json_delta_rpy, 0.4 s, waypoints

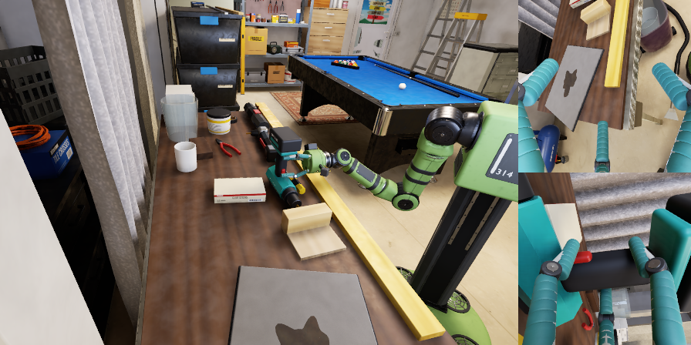R 267 -637 105, 76 -65 3, 26 34 90, 61. L 494 34 280, -19 -85 -49, -92 33 -22, 102. Camera 1042 -301 581, -75 -41 -52, -51 86 5

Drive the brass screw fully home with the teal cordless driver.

{"right": {"position": {"x": 6.8, "y": 7.3, "z": 2.0}, "rotation": {"roll": 0.2, "pitch": -0.5, "yaw": 0.3}, "grip": 0.70}, "left": {"position": {"x": 0.7, "y": 1.1, "z": -0.4}, "rotation": {"roll": -0.1, "pitch": 0.0, "yaw": 0.0}}}
